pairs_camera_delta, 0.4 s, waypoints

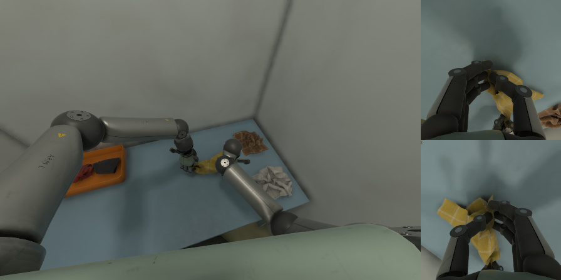R 87 158 815, -2 54 84, 0 84 -54, 0, tips 0 -6 143, 23 5 145, 0 12 147, -23 6 145. L -102 139 822, 4 56 83, 43 -76 49, 0, tips 0 5 142, 23 -6 144, 0 -13 146, -23 -7 144. Base. Head -7 52. Camera 1591, 0 -62 -79

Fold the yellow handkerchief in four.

R: position x=+5 y=-26 z=-1 rotation rx=+4.5 ry=-1.7 rz=-2.2 grip=+1 thumb thumb_x=+0 thumb_y=+6 thumb_z=-3 index index_x=+0 index_y=+0 index_z=-1 middle middle_x=+0 middle_y=-7 middle_z=-2 ring ring_x=+0 ring_y=-1 ring_z=-1 | L: position x=-6 y=-12 z=-18 rotation rx=+4.7 ry=-7.7 rz=-11.3 grip=+1 thumb thumb_x=+0 thumb_y=-5 thumb_z=-2 index index_x=+0 index_y=+0 index_z=+0 middle middle_x=+0 middle_y=+7 middle_z=-2 ring ring_x=+0 ring_y=+1 ring_z=+0 | base forward=+0 left=+0 turn_left=+0.0 | head pan=+0.2 tilt=+0.0
